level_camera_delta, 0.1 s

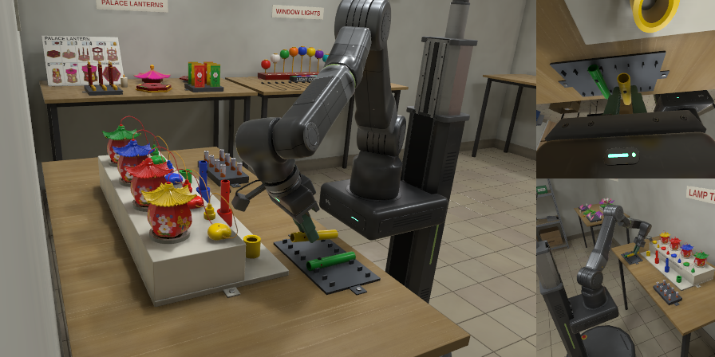R 100 405 814, 44 87 22, -45 -1 90, 18. Base. Camera 460, 2 34 94, 100 -5 0

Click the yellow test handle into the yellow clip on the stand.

R486489497490501521482
